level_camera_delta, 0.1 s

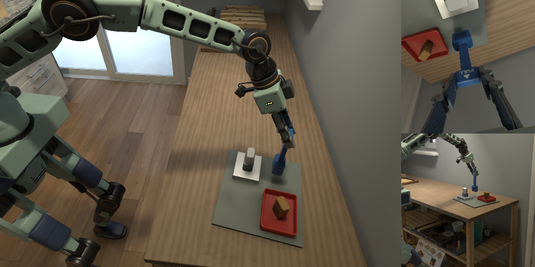R 244 486 469, 48 87 -14, 27 0 96, 43. Camera 707, 0 71 70, 100 1 0

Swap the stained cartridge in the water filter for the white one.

R480453509500500500485
